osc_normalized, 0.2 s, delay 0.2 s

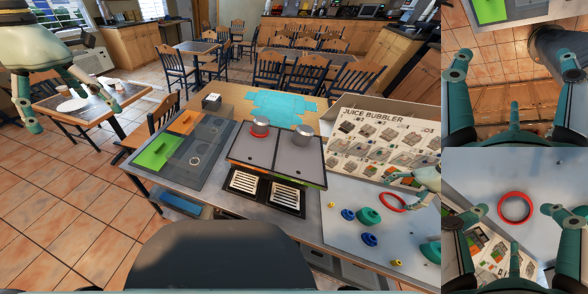R 370 -722 74, 0 0 -100, 3 100 0, 98, tips 0 -57 147, 49 28 147, -49 28 147. L 403 319 436, 0 0 -100, 0 -100 0, 142, tips 0 82 147, 71 -41 147, -71 -41 147. Base. Camera 105 -2 616, 69 0 -72, 0 -100 0

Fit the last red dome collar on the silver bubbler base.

[-0.008, 0.008, -0.118, 0.002, 0.001, -0.014, -0.38, 0.000, 0.000, 0.000, 0.000, 0.000, 0.000, 0.000, 0.000, 0.000, 0.000, 0.000, 0.000, 0.000, 0.000, 0.000, -1.00, 0.000, 0.000, 0.000, 0.000, 0.000, 0.000, 0.000, 0.000, 0.000, 0.000, 0.000, 0.000]
